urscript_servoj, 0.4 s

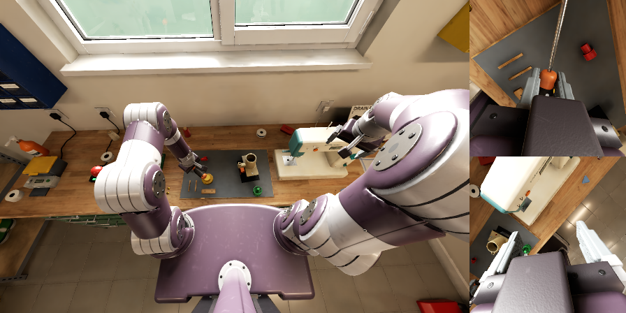R joints 38 -12 12 122 -1 40 1, 313 -389 439, 24 -20 -95, -63 -77 0, 91. L joints 3 22 54 95 43 -3 6, 403 217 122, 19 5 -98, 77 -62 12, 27. Torso joints 888. Base. Camera 11 -2 888, 52 -1 -86, -2 -100 0
servoj([0.6680, -0.2115, 0.2149, 2.1238, -0.0098, 0.6931, 0.0248]) # right
rq_move(8) # right
servoj([0.0599, 0.3869, 0.9389, 1.6568, 0.7435, -0.0502, 0.0968]) # left
rq_move(181) # left
set_torso([0.888])
set_base([0.000, 0.000, 0.0000])

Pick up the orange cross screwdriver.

servoj([0.4204, -0.1925, 0.1298, 2.2570, -0.0061, 0.6154, 0.0268]) # right
rq_move(47) # right
servoj([-0.1066, -0.3133, 1.5971, 1.4705, 0.7903, -0.1637, 0.4841]) # left
rq_move(255) # left
set_torso([0.890])
set_base([0.000, 0.000, 0.0001])
